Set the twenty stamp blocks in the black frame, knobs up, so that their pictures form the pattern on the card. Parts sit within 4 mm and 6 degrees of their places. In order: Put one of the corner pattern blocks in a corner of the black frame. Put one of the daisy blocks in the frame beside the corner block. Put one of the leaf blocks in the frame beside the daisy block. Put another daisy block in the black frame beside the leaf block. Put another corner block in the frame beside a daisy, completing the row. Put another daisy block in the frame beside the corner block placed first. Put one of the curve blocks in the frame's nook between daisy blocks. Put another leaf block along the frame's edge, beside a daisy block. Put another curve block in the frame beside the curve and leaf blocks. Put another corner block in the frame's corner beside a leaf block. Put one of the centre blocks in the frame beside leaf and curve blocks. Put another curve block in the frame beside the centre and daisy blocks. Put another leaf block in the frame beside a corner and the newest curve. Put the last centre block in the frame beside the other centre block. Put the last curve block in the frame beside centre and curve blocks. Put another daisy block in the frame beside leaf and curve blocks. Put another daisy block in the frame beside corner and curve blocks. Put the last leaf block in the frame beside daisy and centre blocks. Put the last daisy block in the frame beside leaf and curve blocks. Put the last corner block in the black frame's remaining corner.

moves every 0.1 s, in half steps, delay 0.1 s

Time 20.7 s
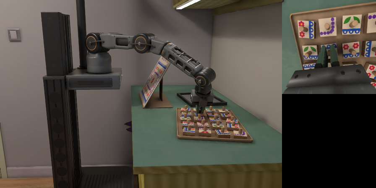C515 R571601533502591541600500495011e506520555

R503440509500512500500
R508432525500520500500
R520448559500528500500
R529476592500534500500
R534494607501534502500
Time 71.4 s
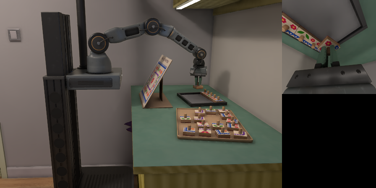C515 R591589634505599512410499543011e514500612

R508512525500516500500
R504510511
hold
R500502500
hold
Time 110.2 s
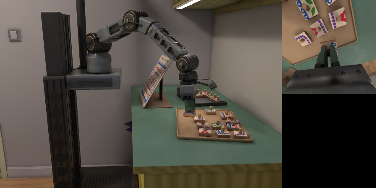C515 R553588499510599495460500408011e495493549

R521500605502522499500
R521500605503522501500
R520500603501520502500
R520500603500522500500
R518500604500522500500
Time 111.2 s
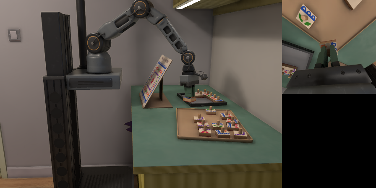C515 R563588556507599492426500432011e503478579

R513500607502522499500
R511500606500522500500
R511500606500522500500
R510500604500522500500
R510500604502522499500
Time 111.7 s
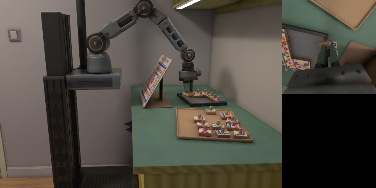C515 R567588585505599490414500449011e505477594

R506500606502522499500
R505500604500520500500
R506500606501522502500
R507500603502522499500
R507504595502522499500
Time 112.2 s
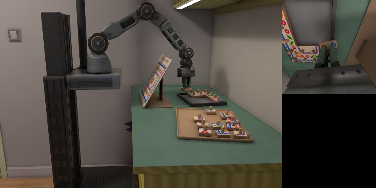C515 R569588614503599490405499468011e506480609

R503506579500520500500
R502510556500516500500
R501512535502512499500
R502512518
R502508506
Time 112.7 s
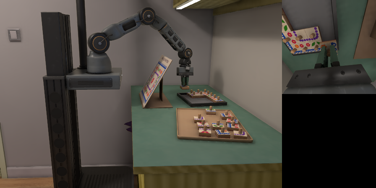C515 R569591633501599490401500484011e507486619

R500504500500500500500
hold
hold
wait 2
R499514498
R499528498
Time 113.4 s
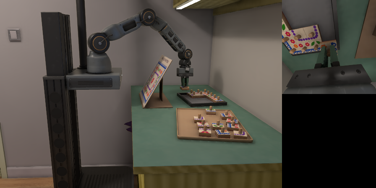C515 R570592634501599490401500485011e507487620

R502534499
R502534499
R500530500
R498524501
R499514504
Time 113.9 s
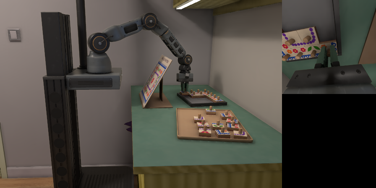C515 R570601634501599490401500485011e510492620

R500508506
R499504504
R500504500
hold
hold
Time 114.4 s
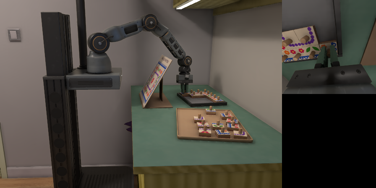C515 R570603635501599490401500485011e510494621

R500502500500500500517
hold
hold
hold
hold
hold
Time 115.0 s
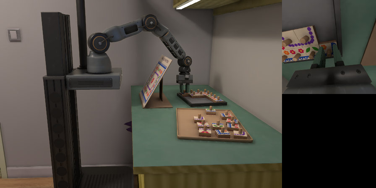C515 R570603635501599490401500485028e510494621

R499490498
R499474498
R500452500500496500500
R500430500501486502500
R497414497503474501500
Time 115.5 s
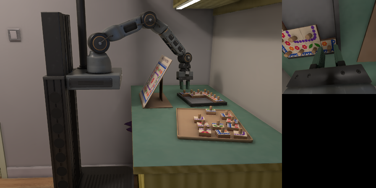C515 R570595635502599490402500482028e509490621

R495406491503464501500
R494400483503458501500
R492400475503456501500
R487404468503456501500
R483406463503456503500
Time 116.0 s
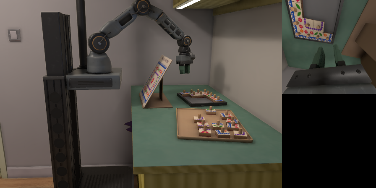C515 R568569630504600494414500448028e499473615

R480408458501456504500
R472412455501456504500
R459418455501456504500
R446428453501456504500
R436438454501456504500
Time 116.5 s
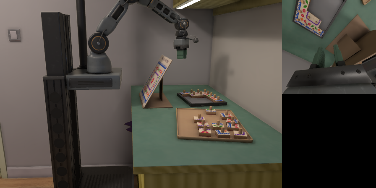C515 R560545619504600497443500418028e485458607

R424448456501456504500
R414460459501458504500
R409466461501456504500
R413472466499458504500
R425478471499462504500
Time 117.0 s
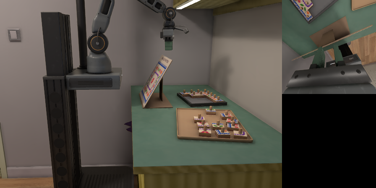C515 R538532607502600500481501402028e463446601

R439484476499468504500
R456488483499478503500
R473494488499486503500
R487498494
R495498497
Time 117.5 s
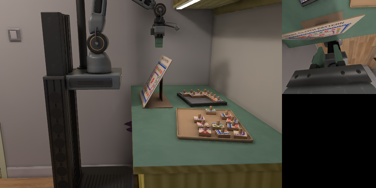C515 R525529602500600500504500400028e448443599

hold
R500500500
hold
hold
B497500500
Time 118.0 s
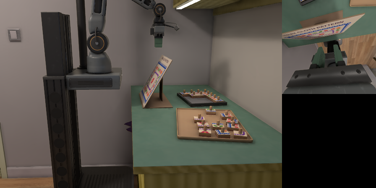C515 R524529602499600500504500400028e447443599

B487500498
B474500497
B461500501
B451499503
B445499500
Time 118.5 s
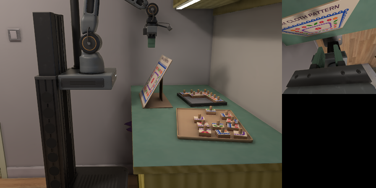C515 R512529599499600500501500400028e437443598

B440499497
B439499496
B443499495
B449499495
B458499495
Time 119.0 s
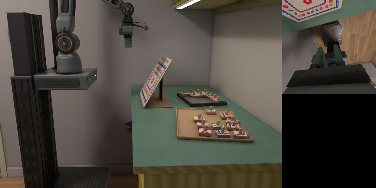C515 R479528597500600500499500400028e405443597

B468499496
B481499497
B494499497
B501499493
B502499486
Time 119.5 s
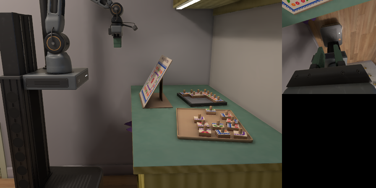C515 R468528596500600500498500400028e390443597

B501499479
B501499473
B502498467
R501500497 B502498461
B502498456
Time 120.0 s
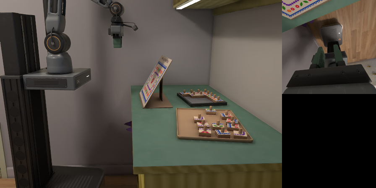C515 R468529587499600500489500401028e391443595

B503498450
B503498445
B503498441
B503498437
B504498433
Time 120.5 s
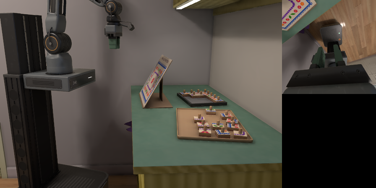C515 R465528566499600500468500405028e392443591

B504498429
B503498426
B503498423
R498500499 B504498421
B504498419
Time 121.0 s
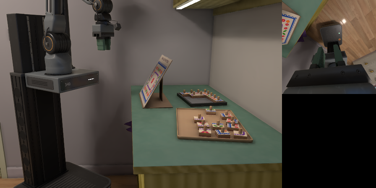C515 R455528540499600500443500418028e392443584

B504498418
B504498417
B503498417
B503498418
B503498418
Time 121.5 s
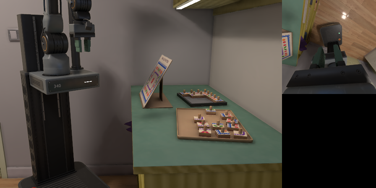C515 R435529515500600501420500440028e389443577

B503498420
B503498422
B503498425
B503497428
B502497431
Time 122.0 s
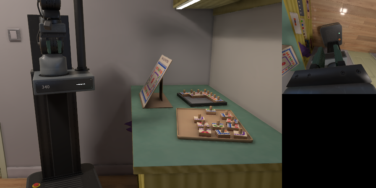C515 R410529498500600501406500466028e384443571

B501497437
B501497440
B501497443
B501497449
B501497455
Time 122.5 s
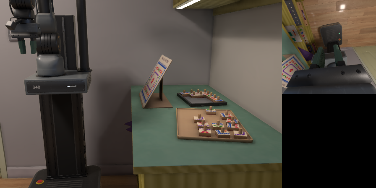C515 R388529491500600501401500489028e380443568

R502500501 B501497460
R502500499 B500497468
B500497474
B500497479
B500497486
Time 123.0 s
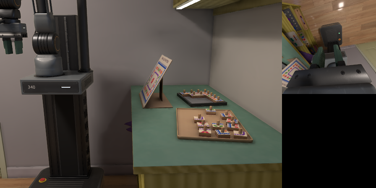C515 R376528490500600501400500502028e377443567

R502500499 B500497493
B501497500
B502497507
B503497515
B505497523
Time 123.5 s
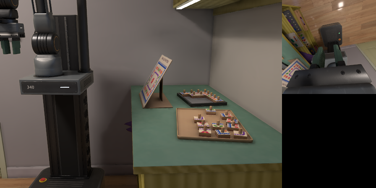C515 R375529489500600501400500503028e376443566

B508497530
B510497537
B511498545
B513498552
R502500501 B514498557
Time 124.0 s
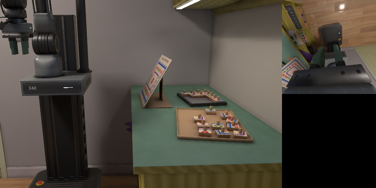C515 R387528485500600501400500491028e379443562

B516498564
B517499570
B518499576
B520499581
B521499584
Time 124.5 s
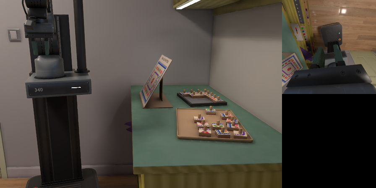C515 R410529481500600501405500470028e385443555

B522500589
B522500594
B523501595
B523501597
B524501598
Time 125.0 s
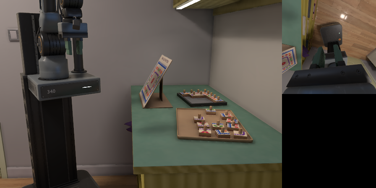C515 R441529483500600500417500444028e395443547

B524502598
R502500501 B525502599
B524502598
B524502595
B524502594
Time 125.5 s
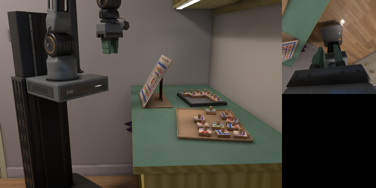C515 R473529497499600500440500420028e409443543

B524502592
B522502589
B521502584
B521502580
B520502575
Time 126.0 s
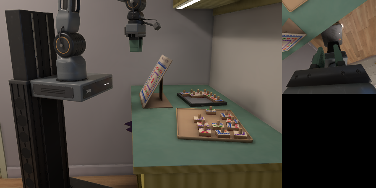C515 R497528518499600500467500406028e423443543

B519502571
R499500498 B517502564
B516502558
B514502552
B513502545
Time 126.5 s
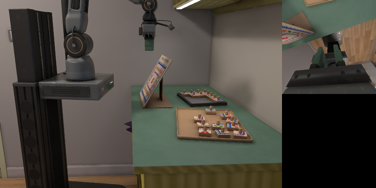C515 R511529539499600500490500401028e433443546

B511502538
B509501531
B507501525
R499498498 B505501518
B504501512
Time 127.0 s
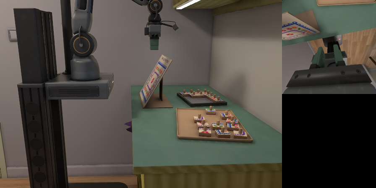C515 R516529551499600500502500400028e439443548

hold
hold
hold
hold
hold
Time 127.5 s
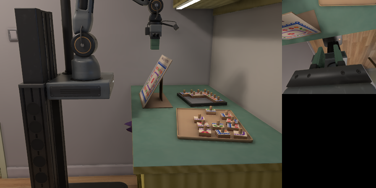C515 R517528553499600500504500400028e440443549

B503500500
B513500500
B525500500
B530500500
B523500499
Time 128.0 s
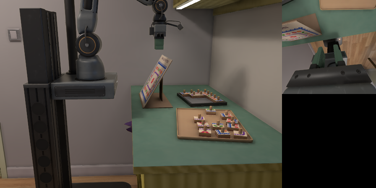C515 R524528553499600500504500400028e445443549

hold
hold
hold
hold
hold
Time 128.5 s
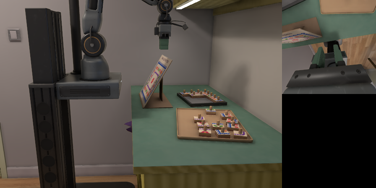C515 R528528553499600500504500400028e451443549

hold
hold
hold
R508510485499490498500
R515520470501480496500
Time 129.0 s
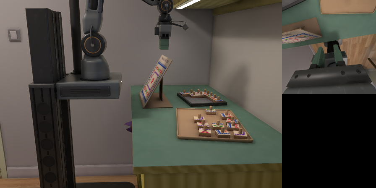C515 R528529553500600500505500400028e451443549

R526532453502472493500
R533540441501468491500
R539548428501468491500
R541552421502468493500
R542556418502466493500
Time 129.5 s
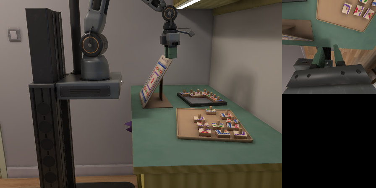C515 R537539537506600502532500405028e460445547

R542554418503466491500
R542554418503468491500
R542554418504468492500
R544556418504466492500
R542556418504466492500
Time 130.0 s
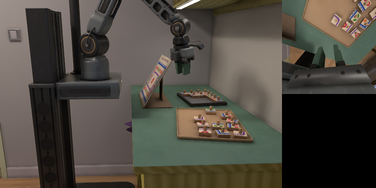C515 R548554515511599509560501420028e478452537

R541556421504466494500
R542556423504468494500
R542560423506468494500
R538566426506466494500
R535574434507466496500
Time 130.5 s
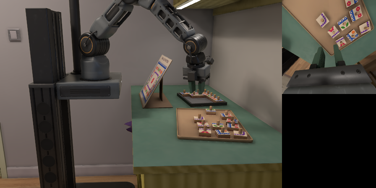C515 R559570493512598518582501443028e494468520

R530580444507468496500
R522578459507468496500
R515570474507468496500
R508556487506474498500
R503540495504482499500
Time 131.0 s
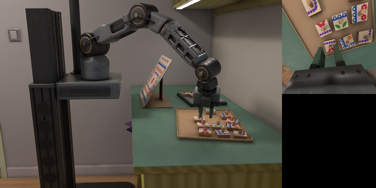C515 R565591482509595529595500470028e504492508

R501522497
R500510500
R500504500500500500500
hold
hold
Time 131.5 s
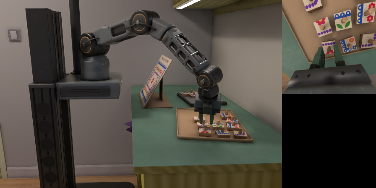C515 R565595481507595530597500476028e505498506

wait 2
R499510503
R497522503
R498528501
R500524500
R500518500
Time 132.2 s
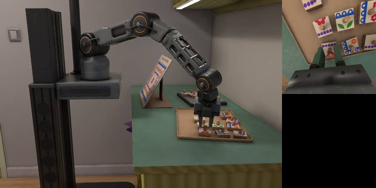C515 R565599481507595530597500476028e506501506

R500512500
hold
R500502500
hold
hold
R500500500500498500472
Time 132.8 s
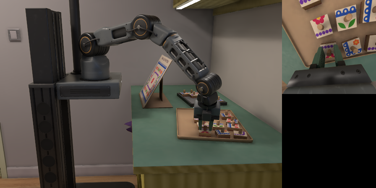C515 R565602481507595530597500476028e506503505

hold
R500500500500500500500
hold
hold
hold
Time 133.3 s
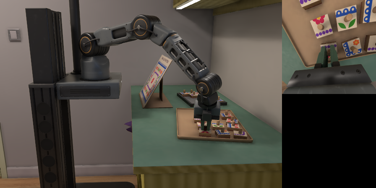C515 R565602481507595530597500476012e506503505

R500496500
R500480500
R499462503500502500500
R501442510500508500500
R507432527500514500500
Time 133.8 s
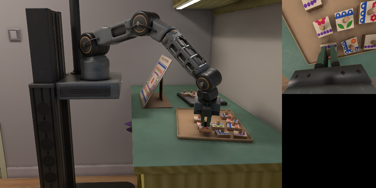C515 R565596482508595530597500475011e506499506

R516450560500520500500
R523476594500524500500
R528494609500526500500
R527498611500526500500
R525500607502524499500
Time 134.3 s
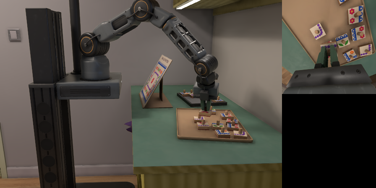C515 R571587503514595527589500455011e506485517

R525500607502524499500
R527500607500526500500
R528500609500526500500
R527498611502524499500
R525500607502524499500
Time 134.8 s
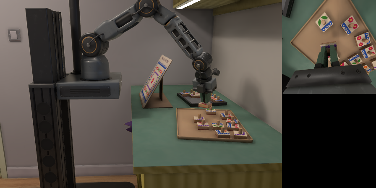C515 R578587533520595523576500435011e509480533

R525500607500524500500
R526500609501526502500
R526500609500526500500
R525500607500526500500
R525498607502526499500
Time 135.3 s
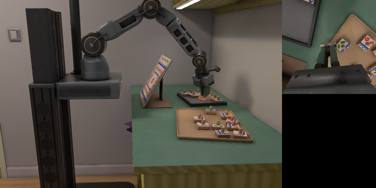C515 R585588563525595518558500419011e511481550

R525498606502524499500
R525500606500524500500
R527500607500526500500
R527500607500526500500
R525498606500526500500
